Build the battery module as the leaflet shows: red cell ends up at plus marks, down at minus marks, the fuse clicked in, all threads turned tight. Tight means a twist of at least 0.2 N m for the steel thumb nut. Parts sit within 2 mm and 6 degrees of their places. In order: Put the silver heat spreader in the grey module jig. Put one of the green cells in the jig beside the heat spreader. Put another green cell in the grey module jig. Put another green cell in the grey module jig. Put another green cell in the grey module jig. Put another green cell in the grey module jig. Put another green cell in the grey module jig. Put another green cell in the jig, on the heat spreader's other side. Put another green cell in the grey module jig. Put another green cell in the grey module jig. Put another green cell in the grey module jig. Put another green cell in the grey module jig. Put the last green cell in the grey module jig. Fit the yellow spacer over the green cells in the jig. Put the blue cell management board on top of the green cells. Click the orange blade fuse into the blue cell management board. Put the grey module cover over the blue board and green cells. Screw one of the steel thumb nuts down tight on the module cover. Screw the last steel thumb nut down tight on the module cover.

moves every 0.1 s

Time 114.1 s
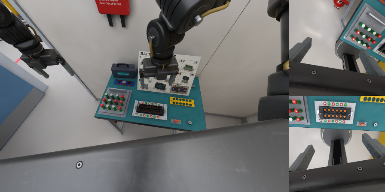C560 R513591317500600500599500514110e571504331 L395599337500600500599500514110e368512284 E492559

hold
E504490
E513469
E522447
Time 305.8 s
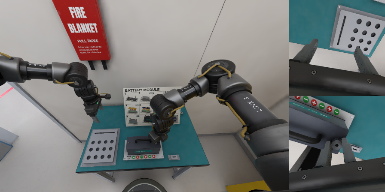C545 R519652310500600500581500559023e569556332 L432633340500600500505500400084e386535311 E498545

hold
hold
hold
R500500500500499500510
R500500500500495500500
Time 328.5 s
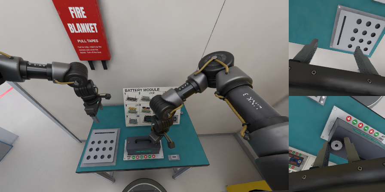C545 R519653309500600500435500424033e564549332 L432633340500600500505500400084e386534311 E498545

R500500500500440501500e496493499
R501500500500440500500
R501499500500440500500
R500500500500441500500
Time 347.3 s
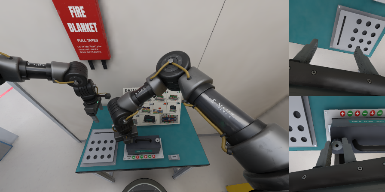C545 R478651308500600500596500528024e525545323 L432632340500600500505500400084e386534311 E498545

R501500500500520500500
R501500500500541500500
R501500500500553500500
R501500500501556500500
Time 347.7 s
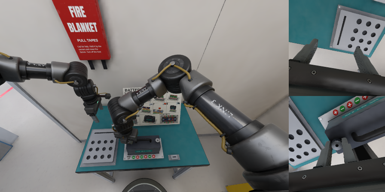C545 R478651308500600500596499473023e527549323 L432632340500600500505500400084e386534311 E498545

R500500500501557500500
R500500500500557500500
R500500500500557500500
R500500500500557500500
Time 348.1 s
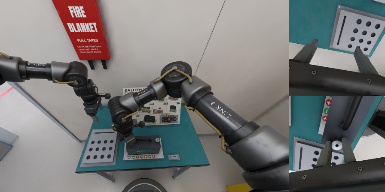C545 R478651308501600500549499413023e529555325 L432632340500600500505500400084e386534311 E498545

R500500501501556500500
R500500501501557500500e501505500
R500500501501557500500e501501500
R500500501501557500500
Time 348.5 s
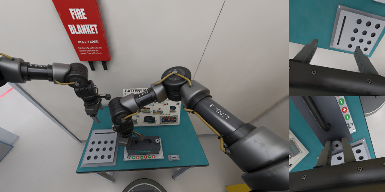C545 R478652308501600500473500404023e530559325 L432633340500600500505500400084e386534312 E498545

R500500501501557500500e500499500
R500500501501557500500
R500500501501557500500e497495499
R500500502501557500500e500498500
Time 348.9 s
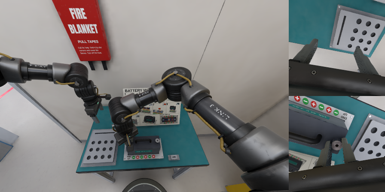C545 R478653307500600500413500451023e530560325 L432634340500600500505500400084e386536312 E498545

R500500502501557500500
R500500502501557500500e499499500
R500500502501557500500
R501500502501556499500e497495499
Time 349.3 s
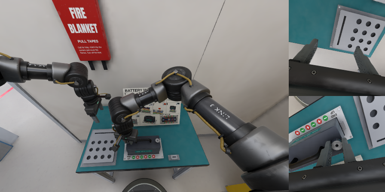C545 R478652308500600500404500527023e530559325 L432633340500600500505500400084e386535312 E498545

R501500502500557499500e499498500
R501500502500557500500
R501500502501557500500e500500500
R501500501501557499500e499498499
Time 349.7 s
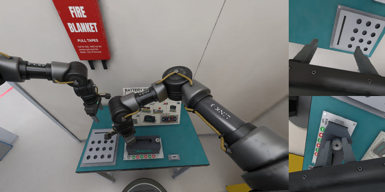C545 R478652307500600500451500587023e531560325 L432633340500600500505500400084e386535311 E498545

R501500501501557499500e498495499
R501500501500556500500e498497500
R501500501500557500500
R501500501501557500500e500500500
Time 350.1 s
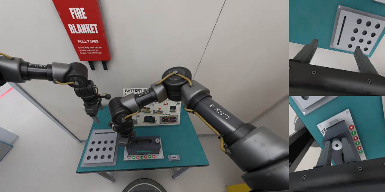C545 R478653308500600500526500596023e530560325 L432633340500600500505500400084e386535311 E498545

R501500501501557500500e500500500
R501500501500553499500
R501500501500535499500
R501500501500515500500
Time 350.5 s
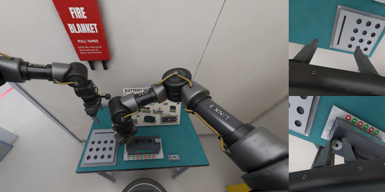C545 R478652308501600499576500565023e531561325 L432633340500600500505500400084e386535311 E498545

hold
hold
R500500500500500500500
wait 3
R501500500500498500510
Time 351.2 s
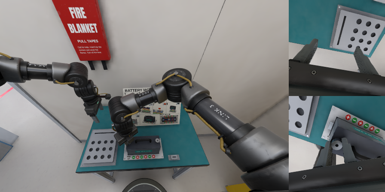C545 R478652308500600499577500564023e531561325 L432633340500600500505500400084e386535311 E498545

R501500501501494500500
R501500501501476500500
R500499500500457500500
R500499499499445500500
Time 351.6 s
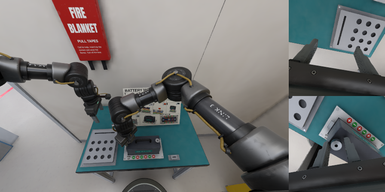C545 R478652308500600500555500584033e530559325 L432633340500600500505500400084e386535311 E498545

R500500499499441500500e494484499
R500500500500439500500
R500500500500440500500
R500500500500440500500
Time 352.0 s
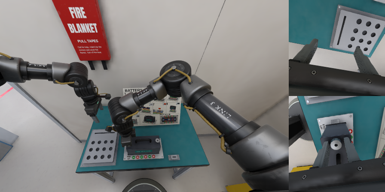C545 R478652308500600500476500597033e528553324 L432633340500600500505500400084e386535311 E498545

R501500500500440500500
R501499500500441500500e498493499
R500499500500441500500
R500500500499440500500e500500500
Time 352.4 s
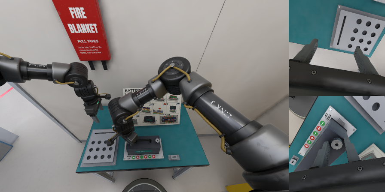C545 R478652308500600500412500548033e527550324 L432633340500600500505500400084e386535311 E498545

R500500500499440500500
R500500499499440500500e503503502
R500499500500440500500
R500500499500440500500e501503501
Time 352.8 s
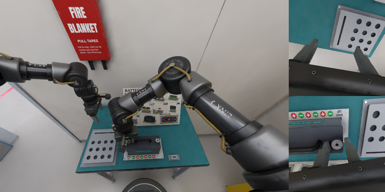C545 R478652308501600500405501468033e527550324 L432633340500600500505500400084e386535311 E498545

R500500500500440500500
R500501500499440500500e500502500
R500500501500440500500e500499500
R500499500500441501500e503504501
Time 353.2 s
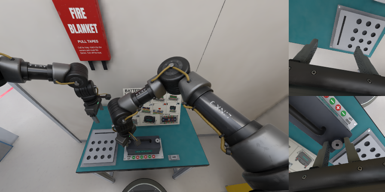C545 R478652308501600500460500409033e526550323 L432633340500600500505500400084e386535311 E498545

R501499500500440501500
R501500499499440500500e502502501
R500500500500440500500e500501500
R500500499500440500500e500501500
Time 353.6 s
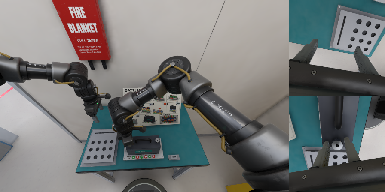C545 R478652308500600500540500408033e527550324 L432632340500600500505500400084e386535311 E498545

R500500500500440500500e500500500
R500500500499440500500
R500500500499440500500e500500500
R500499500500440500500
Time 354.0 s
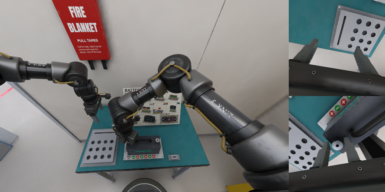C545 R478652308500600500594500467033e527549323 L432632340500600500505500400084e386534311 E498545

R501500499500444500482
R501500500500464500500
R500500500500490500500
R500500500500520500500
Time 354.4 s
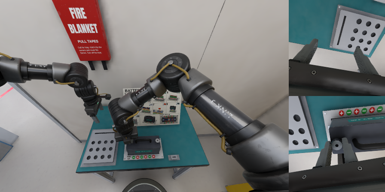C545 R478652308500600500598500518024e525547323 L432633340500600500505500400084e386535311 E498545

R501500500500541500500
R501500500500553500500
R501500500500556500500
R500500500500557500500
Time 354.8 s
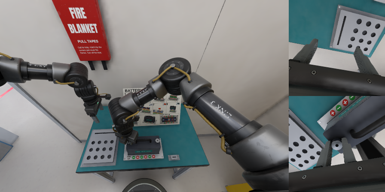C545 R478652308500600500590500455023e528552324 L432633340500600500505500400084e386535311 E498545

R500500500500557500500
R500500500500556500500
R500500500500557500500
R500500501501557500500
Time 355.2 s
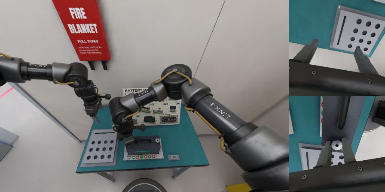C545 R478652308500600500532500405023e530558325 L432633340500600500505500400084e386535311 E498545

R500500501501557499500e499503499
R500500501500557500500
R500500501500557500500e498498500
R500500501501557500500e498498500
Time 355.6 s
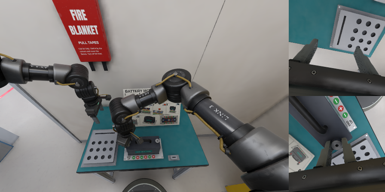C545 R478653308500600500456500410023e530561325 L432634340500600500505500400084e386536312 E498545

R500500501501557500500e499498500
R500500502501557500500e500499500
R500500502501557500500
R500500502501557500500e497496499
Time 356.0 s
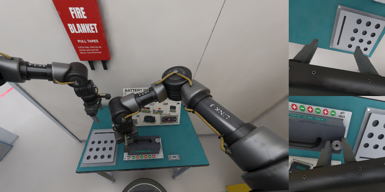C545 R478652308500600500405500468023e530560325 L432633340500600500505500400084e386535312 E498545

R500500502501557500500
R501500502501557499500e499499500
R501500502500557499500e498498500
R501500502500557499500
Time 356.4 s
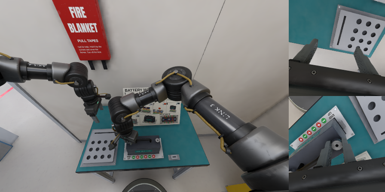C545 R478651307500600500410500544023e530559325 L432632340500600500505500400084e386534311 E498545

R501500502501557500500e497496499
R501500502501557500500e500498500
R501500502501557499500e498499499
R501500501500557499500e500500500
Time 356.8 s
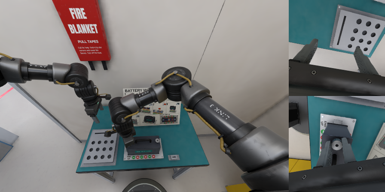C545 R478653308500600500468500595023e530560325 L432634340500600500505500400084e386535312 E498545

R501500501500557500500
R501500501501557500500e499497500
R501500501500557500490e499497500
R501500501500557500500
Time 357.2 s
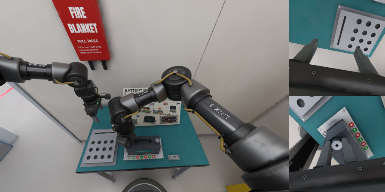C545 R477652308500600500544500590023e530559325 L432633340500600500505500400084e386535311 E498545

R501500501501554500500
R501500501500536500500
hold
hold
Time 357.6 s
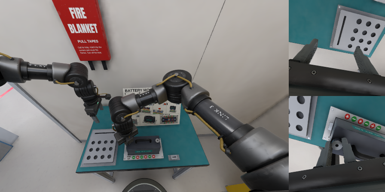C545 R478652308500600500582500557023e531563325 L432633340500600500505500400084e386535311 E498545

hold
hold
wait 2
R501500500501498500510
R501500500501494500500
